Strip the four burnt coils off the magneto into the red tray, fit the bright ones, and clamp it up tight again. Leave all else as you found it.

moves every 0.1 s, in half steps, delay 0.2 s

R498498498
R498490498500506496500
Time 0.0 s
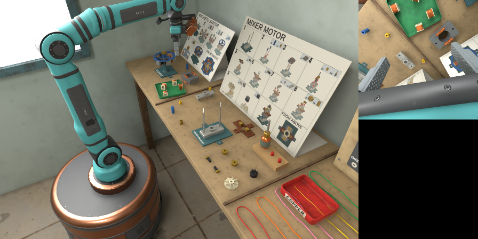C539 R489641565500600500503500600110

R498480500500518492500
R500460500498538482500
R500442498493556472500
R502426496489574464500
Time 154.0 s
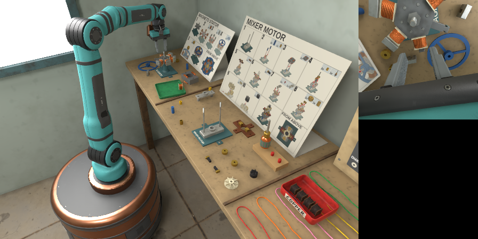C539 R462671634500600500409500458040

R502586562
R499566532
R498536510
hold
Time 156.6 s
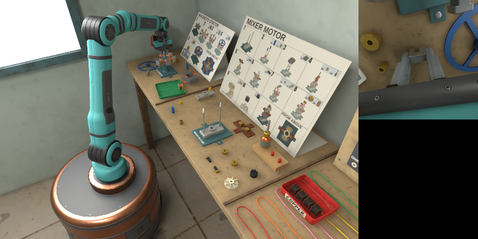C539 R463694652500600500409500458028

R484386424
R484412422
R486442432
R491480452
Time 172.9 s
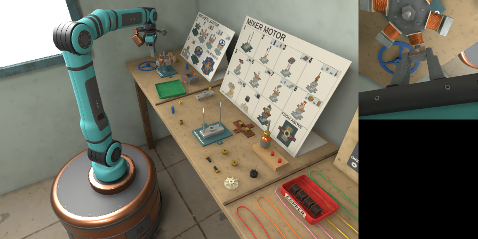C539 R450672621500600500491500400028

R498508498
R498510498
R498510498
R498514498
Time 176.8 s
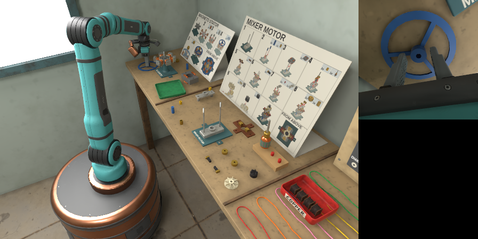C539 R435698643500600500504500400042

R498498498500500498460
R498498498500500498460
R498498498500500500469
hold
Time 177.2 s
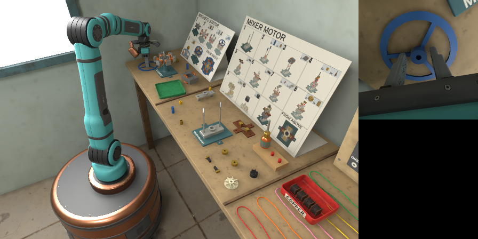C539 R435698643500600500504500400031

hold
hold
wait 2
R498470498
R498436498
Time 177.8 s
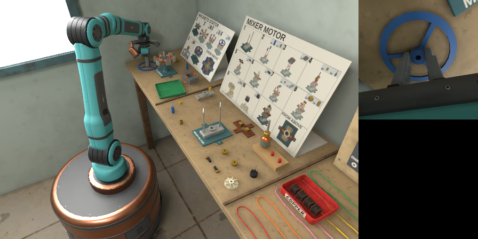C539 R435698643500600500503500400025

R498388498
R502356496
R518342484
R539350467
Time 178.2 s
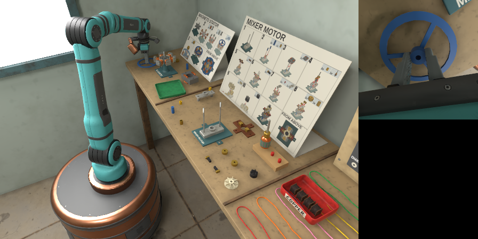C539 R435690643500600500504500400025

R575388442
R602428421
R620468407
R620492405
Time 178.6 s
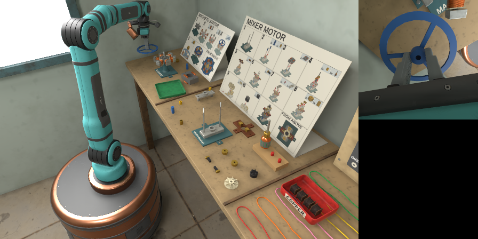C539 R441665639499600500504500400025

R598504422
R571506442
R539504467
hold
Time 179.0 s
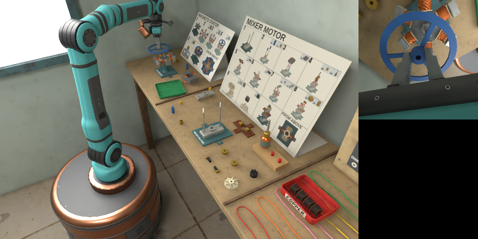C539 R461662623499600500504500400025

hold
hold
hold
R498502498
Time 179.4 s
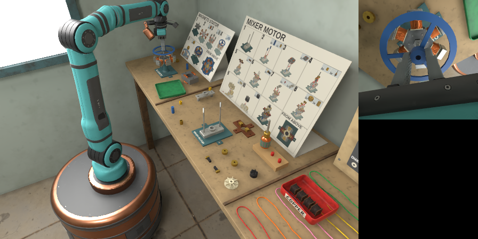C539 R466662620500600500504500400025

R498506500
R498510500
R498512500
R498514498
R498518498
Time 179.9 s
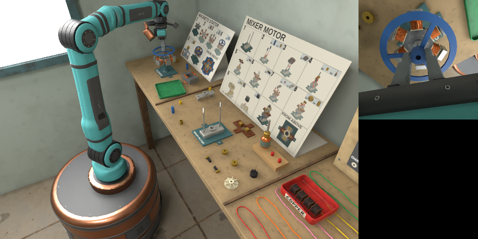C539 R466664620500600500503500400025

R498522498
R498526498
R498524498
R498522498
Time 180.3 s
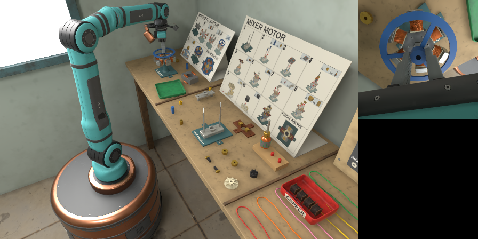C539 R466667620500600500503500400025

R498516498
R498512498
hold
hold
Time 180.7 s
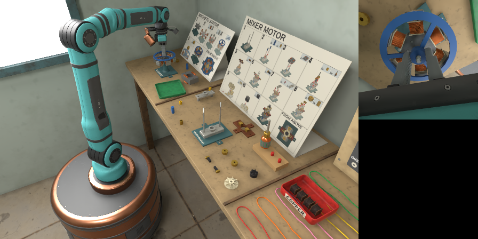C539 R466672620500600500503500400025

hold
hold
R498500498500500500514
hold
hold
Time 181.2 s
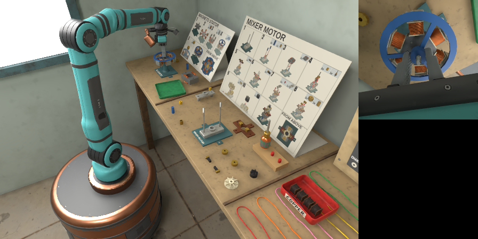C539 R466672620500600500503500400025

hold
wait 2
R498470498
R500444502502502498500
R508430518502508498500
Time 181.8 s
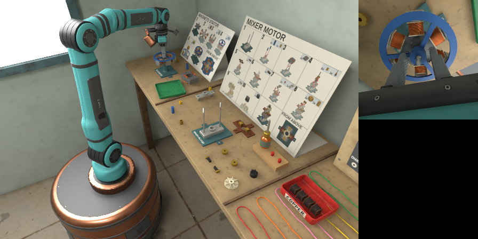C539 R466673620499600500503500400039

R521442539500516500503
R542480577500528500500
R559520607500538500500
R565558622500544500500
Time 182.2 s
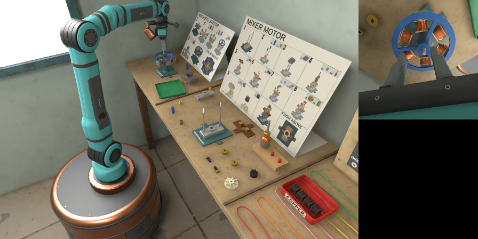C539 R468663624500600500498500400042

R565582620500542500500
R552606599500534500500
R538620571502526498500
R519610540
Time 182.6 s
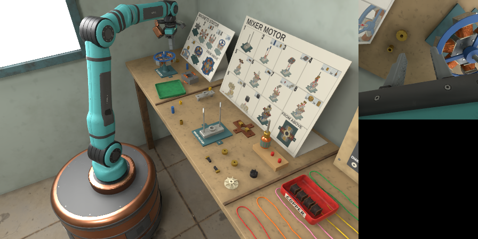C539 R479672644500600499474499404042

R506584516
R500546502502502500500
hold
hold
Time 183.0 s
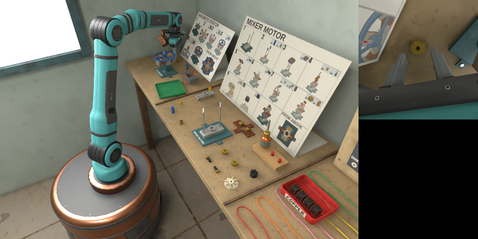C539 R483690651500600500465500406042

hold
R498512500
R498526500
R498538500
R498534500
